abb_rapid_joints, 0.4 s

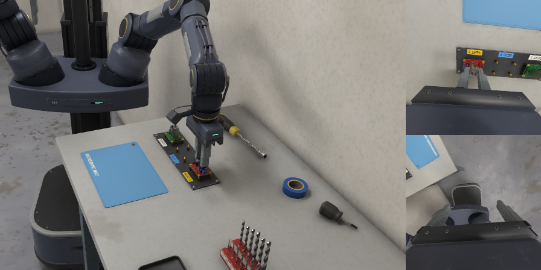R joints -22 7 13 88 -18 97 35, 355 -127 311, 0 0 -100, 0 -100 0, 110. L joints 15 52 10 49 -28 77 -74, 624 355 51, 0 1 -100, -94 -33 0, 19. Torso joints 444. Base. Camera 1557 199 720, -83 14 -53, 12 99 7
T_ROB_R: MoveAbsJ [-21.5,6.8,13.4,87.6,-18.0,97.3,34.6], vmax, fine, tool0;
T_ROB_R: g_MoveTo 110.0;
T_ROB_L: MoveAbsJ [14.9,52.3,9.6,49.2,-28.5,77.0,-73.6], vmax, fine, tool0;
T_ROB_L: g_MoveTo 19.0;
Set_torso [444.3];
Set_base [0.0,0.0,0.0];

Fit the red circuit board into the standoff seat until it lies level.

T_ROB_L: MoveAbsJ [15.0,52.6,9.6,49.6,-28.5,76.3,-73.4], vmax, fine, tool0;
T_ROB_L: g_MoveTo 13.0;
